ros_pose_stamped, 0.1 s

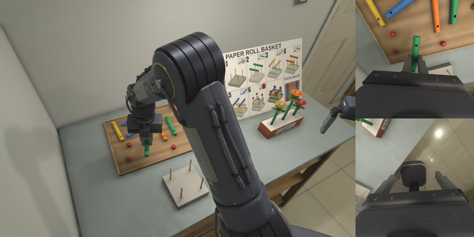R 441 -58 1049, 0 0 -100, 0 -100 0, 110. L 325 544 914, 0 0 -100, 34 -94 0, 15. Base. Camera -128 320 1557, 67 17 -72, 28 -96 4
right_pose: {position: {x: 0.4414, y: -0.0580, z: 1.0490}, orientation: {x: 1.000, y: 0.000, z: -0.001, w: 0.001}}
right_gripper: {position: 0.1100}
left_pose: {position: {x: 0.3254, y: 0.5440, z: 0.9137}, orientation: {x: -0.985, y: -0.171, z: -0.001, w: 0.001}}
left_gripper: {position: 0.0152}
base: {forward: 0.0000, left: 0.0000, turn_left: 0.000}

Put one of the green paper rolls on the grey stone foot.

right_pose: {position: {x: 0.4416, y: -0.0578, z: 1.0490}, orientation: {x: 1.000, y: 0.000, z: -0.001, w: 0.000}}
left_pose: {position: {x: 0.3101, y: 0.5169, z: 0.9307}, orientation: {x: -0.996, y: -0.089, z: -0.001, w: 0.000}}
left_gripper: {position: 0.0114}
base: {forward: 0.0002, left: 0.0001, turn_left: -0.001}
